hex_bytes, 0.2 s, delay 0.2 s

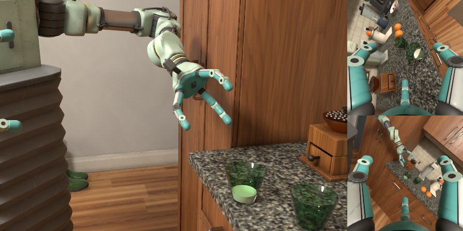R -284 141 625, 76 7 65, 65 -10 -75, 142, tips 0 -82 147, 71 41 147, -71 41 147. L 93 258 839, 48 47 -74, -87 36 -33, 128, tips 0 72 146, 62 -36 146, -62 -36 147. Camera 437, 0 31 95, 100 -1 0

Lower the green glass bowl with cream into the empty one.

7FF8037FD80080080000080080080080080080080080080083880A89C84777C7DA198800800800800800800800800800
